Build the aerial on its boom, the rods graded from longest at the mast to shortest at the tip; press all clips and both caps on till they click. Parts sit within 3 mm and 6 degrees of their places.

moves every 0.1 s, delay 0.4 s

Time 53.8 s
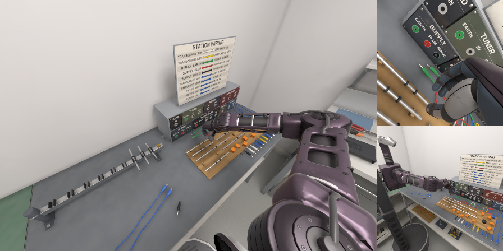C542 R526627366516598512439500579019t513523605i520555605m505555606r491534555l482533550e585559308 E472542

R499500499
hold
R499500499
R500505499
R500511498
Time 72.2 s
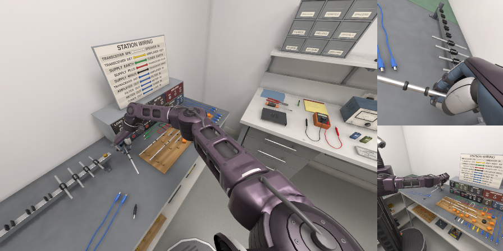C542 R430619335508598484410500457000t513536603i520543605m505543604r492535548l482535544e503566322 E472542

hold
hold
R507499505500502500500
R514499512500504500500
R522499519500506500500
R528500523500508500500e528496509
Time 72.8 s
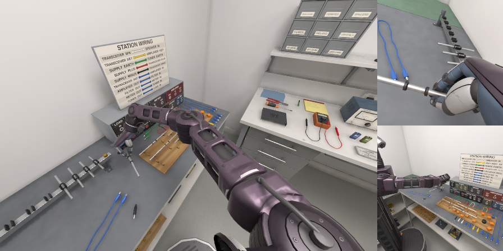C542 R432619332513595472410500457000t513536603i520543605m505543604r492535548l482535544e501567321 E472542

R535500526500510500500
R541499528500512500500
R542499527500512500500
R542499525500511499500
R537499520500510499500e533496502
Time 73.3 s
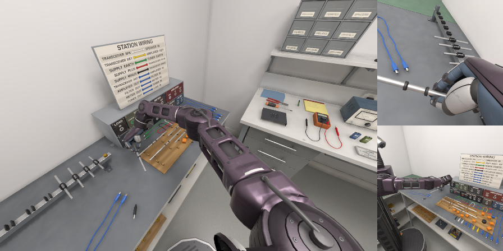C542 R441619339511595471406500465000t513536603i520543605m505543604r492535548l482535544e510567324 E472542

R533499516500509500500e530495501
R529499513500508500500
R525499510500506500500
R519499507500505500500
R514499504501504499500
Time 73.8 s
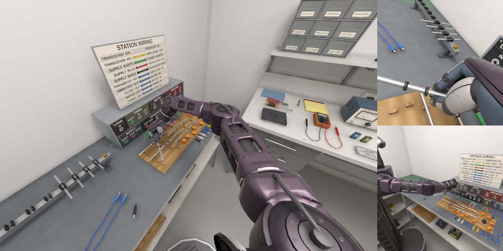C542 R463619353505595469401500485000t513536603i520543605m505543604r492535548l482535544e530566328 E472542

R507500501
R502499499500501500500
hold
hold
hold
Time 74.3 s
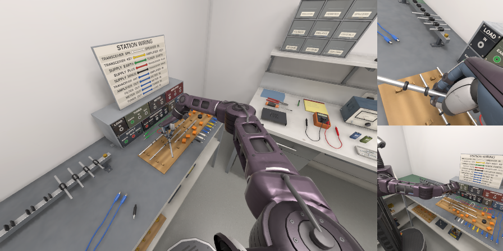C542 R475619359501595469400500496000t513536603i520543605m505543604r492535548l482535544e541565328 E472542

B501502506
B503504517
R498500499 B506507529
B508509540
B509512550
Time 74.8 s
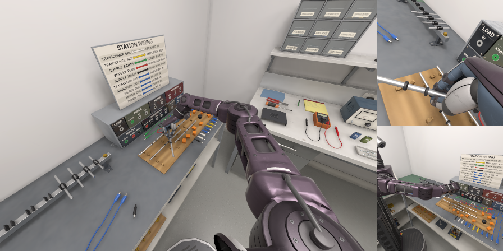C542 R476619359501595469400500497000t513536603i520543605m505543604r492535548l482535544e542565327 E472542

B511514559
B512516565
B513517571
B513518575
B514519576
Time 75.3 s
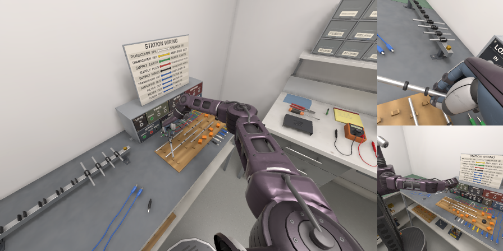C542 R475619359501595469400500497000t513536603i520543605m505543604r492535548l482535544e545565326 E472542

B514519576
B513517572
B512516569
B511515564
B510514555
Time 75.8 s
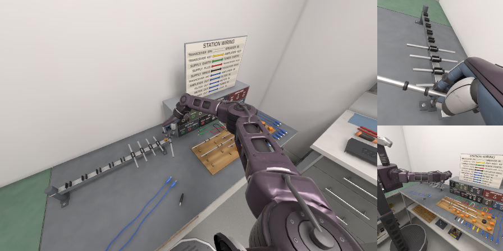C542 R476619359501595469400500497000t513536603i520543605m505543604r492535548l482535544e546565326 E472542

B509511546
B507509536
B505506525
B502503513
hold
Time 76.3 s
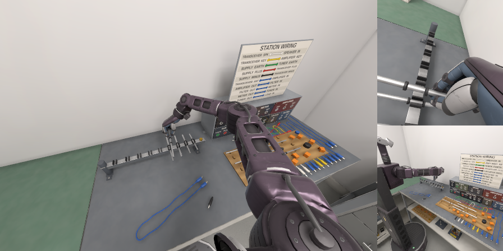C542 R476619359501595469400500497000t513536603i520543605m505543604r492535548l482535544e545565327 E472542

hold
hold
hold
hold
R498508499
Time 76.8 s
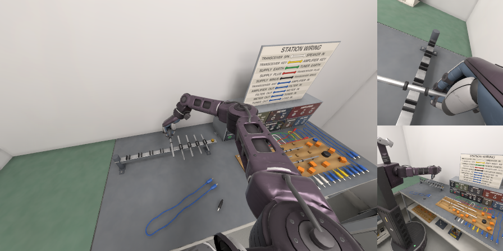C542 R476619359501595469400500497000t513536603i520543605m505543604r492535548l482535544e542565328 E472542

R497517499
R497521499
R498519499
R499515499
R500510499
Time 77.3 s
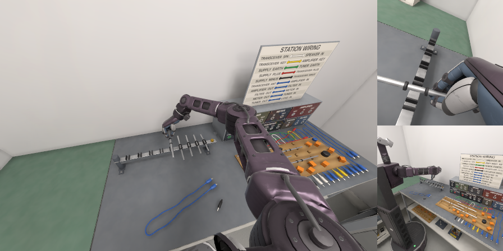C542 R475621359501595469400500497000t513536603i520543605m505543604r492535548l482535544e541566328 E472542

R500508499
R500508499
R500507498
R499506498
R499505499
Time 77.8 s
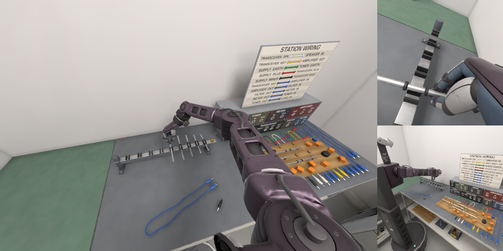C542 R475630359501595469400500497000t513536603i520543605m505543604r492535548l482535544e538571327 E472542

R500505499
R500505499
R500504499
hold
hold
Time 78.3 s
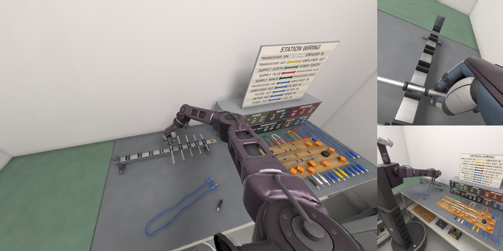C542 R475634360501595469400500497000t513536603i520543605m505543604r492535548l482535544e537574326 E472542

hold
Rt500502499i500498499m500499500
Rt501500500i500499500m500499500
Rt500498500i500502500m500502500
Rt500496500i500504500m500505500
Rt500493500i501510500m500509500r500500502l500500501
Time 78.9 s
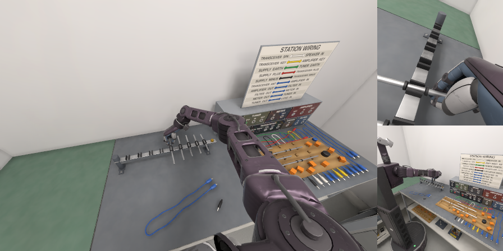C542 R475636360501595469400500497000t513536603i520543605m505543604r492535548l482535544e536575326 E472542

Rt500493501i500509500m500508501r500499504l500500502
Rl500499503
Rt500497501r500500503l500500503
R499495498i500501500m500501500r500500502l501498503
R499487498r500500502
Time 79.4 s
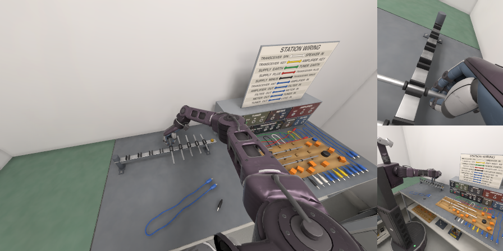C542 R475635360501595469400500497004t513531603i520547605m505548604r492535549l482535544e536575326 E472542

R500477498t500499500l500499502
R501469498501501500500r500500501l500500501e513479503
R500468496504505500500t500498500i500502500m500502501r500500501
R501475493508511499500
R502484491510513499500m500502500
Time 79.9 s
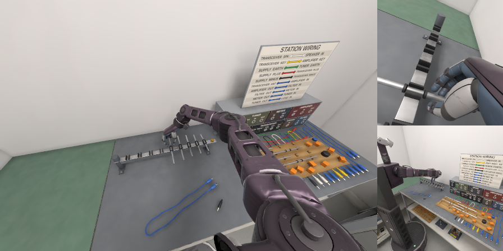C542 R475633359501595469400500497015t513526605i520553605m505553605r492534554l482533549e537574326 E472542

R502491492509512499500
R500496493507510499500
R499499494506507499500
R499499496504505500500
hold
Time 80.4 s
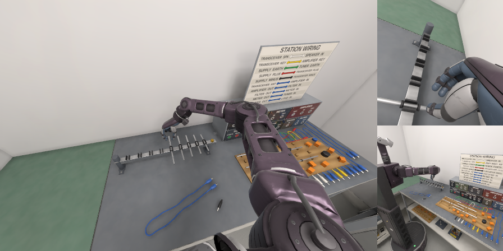C542 R475620358499598479401501511019t513524605i520555605m505555605r492534555l482533550e550563327 E472542

hold
hold
B499498497
B497491489
B493481477
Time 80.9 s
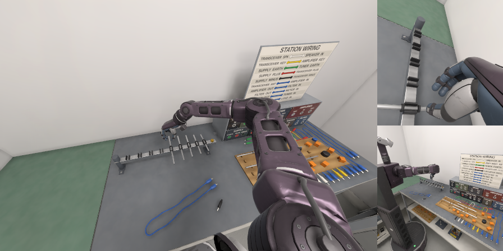C542 R475619356497599488403500523019t513524605i520555605m505555605r492534555l482533550e555559326 E472542

B489472464
R505499499 B485464453
B482457444
B479451437
B477448432
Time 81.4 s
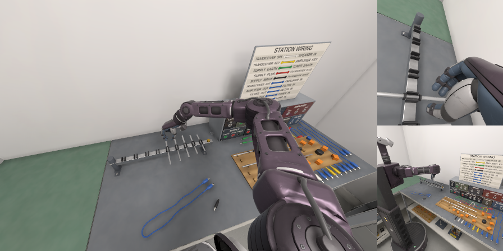C542 R476619356498599488403501523019t513524605i520555605m505555605r492534555l482533550e557559326 E472542

B476447430
B476446429
B476447430
B478450435
B480454440
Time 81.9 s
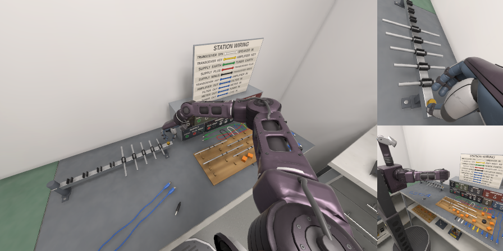C542 R476619356497599488403500523019t513524605i520555605m505555605r492534555l482533550e555559325 E472542

B483460447
B487468457
B490475467
B494484480
B498494492
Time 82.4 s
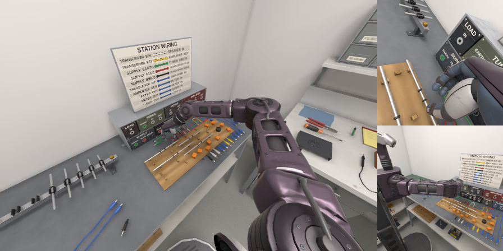C542 R475619356497599488403500523019t513524605i520555605m505555605r492534555l482533550e554559325 E472542

hold
hold
hold
hold
hold
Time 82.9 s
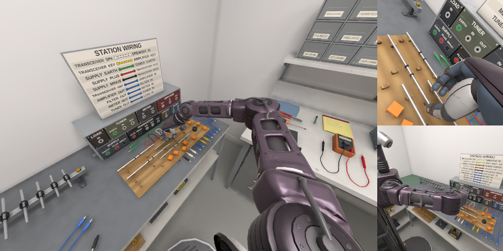C542 R475619356497599488403500523019t513524605i520555605m505555605r492534555l482533550e553559326 E472542

hold
hold
R497500509504505499500
R496500520508511498500
R494502530511516496500
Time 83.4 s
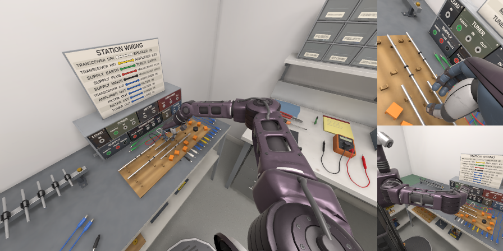C542 R476619356497599488403500523019t513524605i520555605m505555605r492534555l482533550e555559325 E472542

R493506537514519494500
R493513540515520493500
R493519540514520493500
R495525532511516493500
R497528522508511495500e473514501
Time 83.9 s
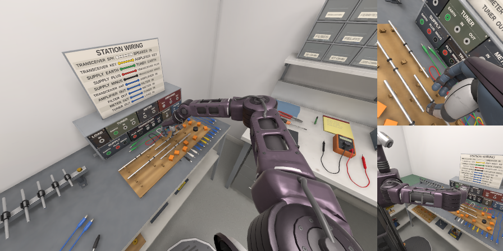C542 R474620365500600498407500536019t513524605i520555605m505555605r492534555l482533550e551557326 E472542

R499528512505506497500
R500524505503503498500
R500513500
R499504499
hold
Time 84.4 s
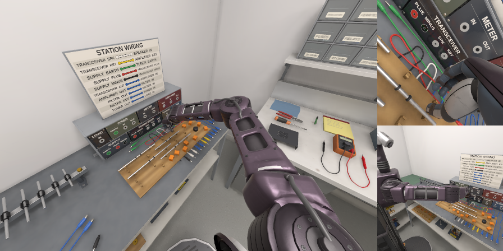C542 R472631384514598517422500563019t513524605i520555605m505555605r492534555l482533550e536560328 E472542

hold
R500506498
R501512499
R501514499
R500513499
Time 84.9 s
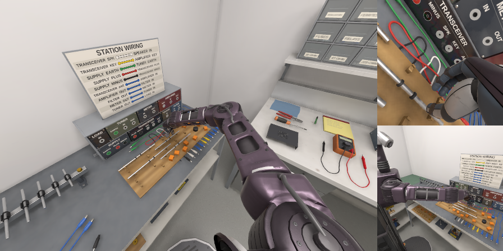C542 R472638385516597519424500565019t513524605i520555605m505555605r492534555l482533550e532564328 E472542

R500511498
R500508499
R500506499
R499504499
hold
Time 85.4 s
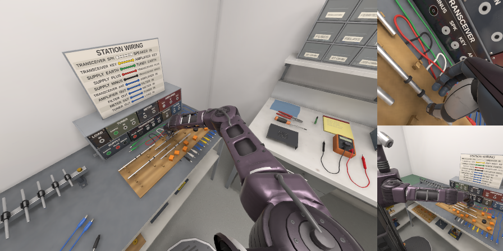C542 R473644385516597518424500565019t513524605i520555605m505555605r492534555l482533550e531568328 E472542

hold
Rt500506500i500495500m500496500
hold
Rt500506500i500495500m500495500
Rt500505500i500495500m500495500
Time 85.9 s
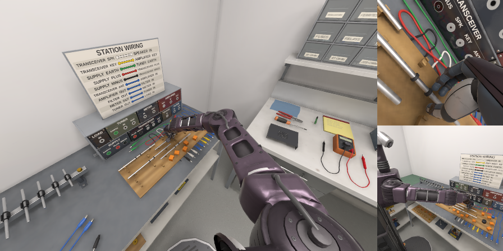C542 R472647386516597519424500565019t513524605i520555605m505555605r492534555l482533550e530571327 E472542

Rt500505500i500495500m500495500
Rt500500499i500494500m500495500
Rt500503499i499498500m500499500
Rt501508497i499497498m500499498
Rt501512496i499497498m500498498r500500498l500500498
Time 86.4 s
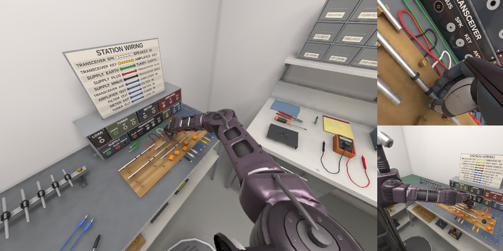C542 R473647386516597519424500565006t513530605i520549606m505549605r492534555l482533550e530571327 E472542

R500497498t501511497l501500498
R500494498t501509498r500500498
R500490499r500500498l501500498
R499487499r500500498
R499484498
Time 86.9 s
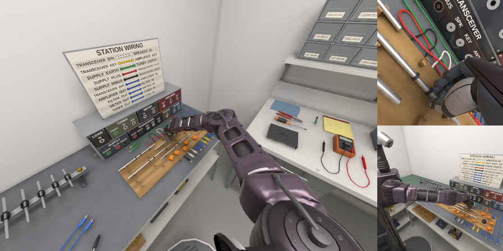C542 R473647385516597519424500565004t513531604i520547606m505548605r492534554l482533549e530571327 E472542

R500483498i499495498r500500498l500500498
R500488499
hold
Rr500501498l500501499
hold
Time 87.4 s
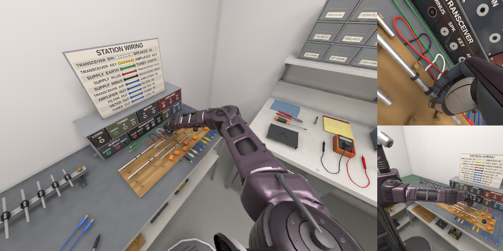C542 R473641385516597519424500565004t513532605i520548606m505548605r492534551l483533546e532567328 E472542

R499496498
R497485497500499500500
R493472494500496500500
R483466487500490500500
R472464480500483500500
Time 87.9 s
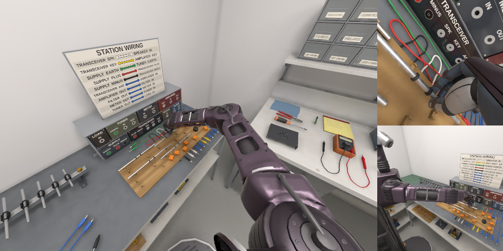C542 R473639385516597519424500565004t513532605i521547605m505548605r492535549l482534544e533566328 E472542

R461471471500476500500
R455479465500472500500e485489500
R453488460501469500500e479495500
R454493457501468500500
R457497455501469500500
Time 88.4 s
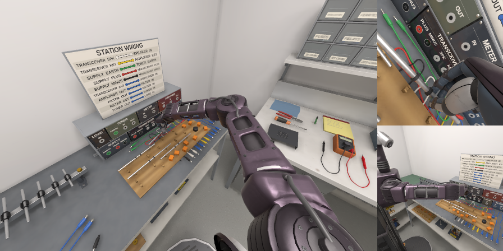C542 R463624379512597521413500549004t513532605i521547605m505548605r492535549l482534544e533558329 E472542

R462499457500471500500
R467500459500472500500
R472499463501476500500
R477499467501479501500
R482500472500483501500
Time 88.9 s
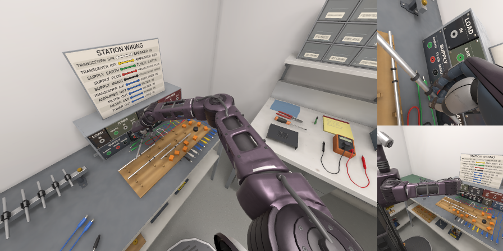C542 R439619358499597526400500495004t513532605i521547605m505548605r492535549l482534544e524557328 E472542

R486500479500487500500e487503496
R490500484500490500500
R495499491
hold
R500499499
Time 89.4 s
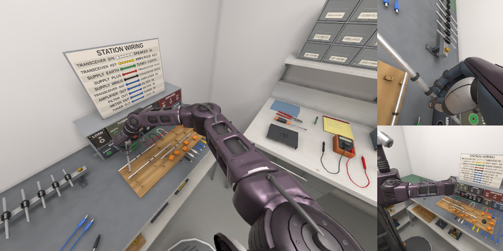C542 R426619341488596524410500457004t513532605i521547605m505548605r492535549l482534544e514563326 E472542

hold
hold
B501506503
B503516509
B505528516
B506538522
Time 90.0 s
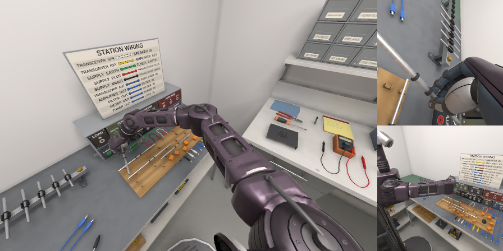C542 R424619338487596523413499451004t513532605i521547605m505548605r492535549l482534544e511564325 E472542

B507547527
B508555531
B508559534
B509562536
B509564537
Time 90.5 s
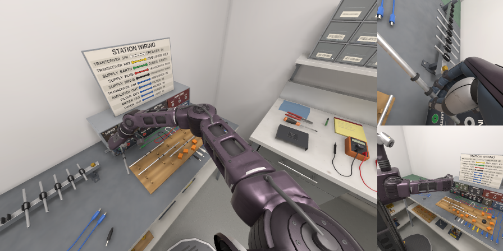C542 R423619338486596523413499451004t513532605i521547605m505548605r492535549l482534544e510564325 E472542

B509563536
B508559534
B508553531
B507547527
B506537522
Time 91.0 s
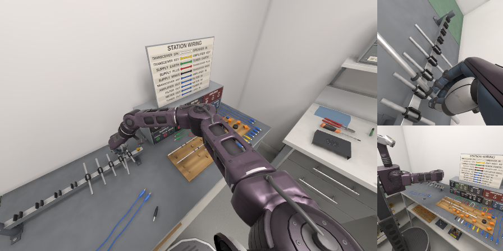C542 R423619338487596523413499451004t513532605i521547605m505548605r492535549l482534544e511564325 E472542

B504526515
B503516509
hold
hold
R506504500 B500500500
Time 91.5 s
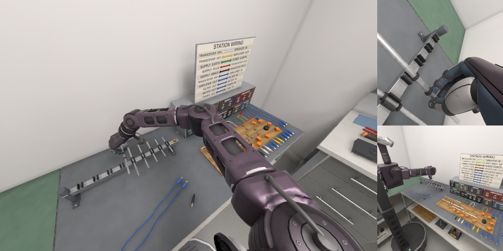C542 R424619338487596523413500451004t513532605i521547605m505548605r492535549l482534544e513564326 E472542

R508508498500499500500
R505511497
R502511497
R501510499
R501508499
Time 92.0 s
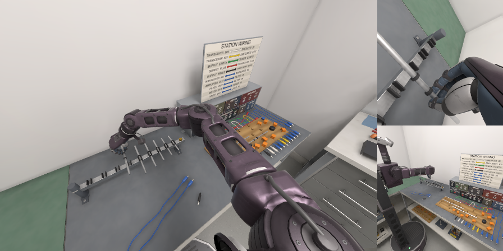C542 R424620338487596523413499451004t513532605i521547605m505548605r492535549l482534544e511564325 E472542

R500508498
R499509498
R499508498
R499507499
R500507499
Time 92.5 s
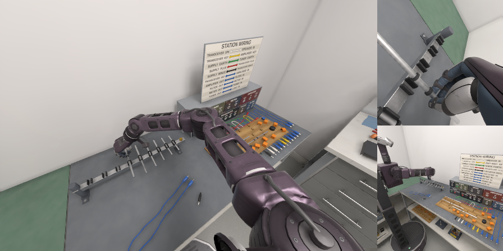C542 R426626338486596523413500450004t513532605i521547605m505548605r492535549l482534544e513568325 E472542

R500507499
R500506499
R499505498
R499504498
R500504499
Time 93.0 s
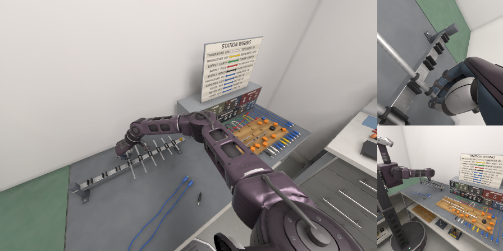C542 R426630338487596523413500450004t513532605i521547605m505548605r492535549l482534544e513571325 E472542

hold
hold
R500500499
hold
hold
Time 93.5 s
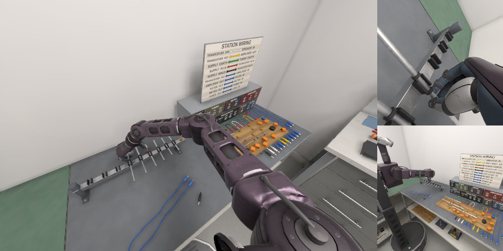C542 R426633338487596523413500450004t513532605i521548605m505548605r492535549l482534544e512573324 E472542

hold
Rt501504498i499497499m500498499
Rt500499500i500499500m500499500
Rt500498500i500502500m500502500
Rt500496500i500504500m500504500
Rt500493500i500506500m500507500r500500502l500500501
Rt500495500m500505500r500499504l500499502
